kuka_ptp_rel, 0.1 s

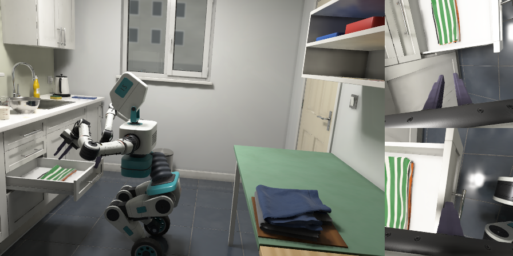R joints 116 22 -118 131 -101 66 20, 363 -76 580, 30 0 -95, -95 1 -30, 0. L joints 105 69 -81 132 76 -85 -28, 470 264 754, 62 -1 -79, -79 1 -62, 24. Torso joints 24. Base. Camera -413 2005 1353, 5 -98 -20, -100 -6 7

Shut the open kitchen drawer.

R: PTP_REL {A1 -0.21, A2 -0.02, A3 -0.32, A4 -1.13, A5 -0.68, A6 -0.08, A7 -0.87}
R: GRIP(0.3)
